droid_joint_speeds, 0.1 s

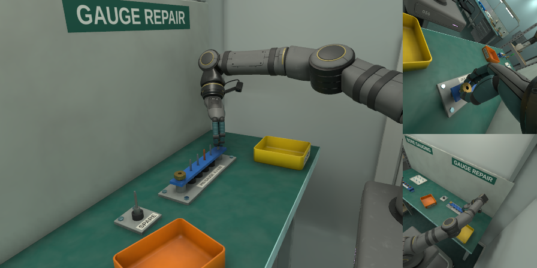R joints 39 72 64 44 -26 104 -115, 525 -76 863, 0 0 -100, -48 88 0, 18, tips 12 24 104, 20 55 105, 5 56 105. Torso joints 461. Base. Camera 199 552 1142, 48 -80 -35, -86 -51 -3

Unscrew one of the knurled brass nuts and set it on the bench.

[-0.02, 0.02, -0.04, -0.16, 0.17, -0.33, 0.58, 0.96, 0.000, 0.000, 0.000, 0.000, 0.000, 0.000, 0.000, 0.000, 0.000, 0.000, 0.000, 0.000, 0.00]
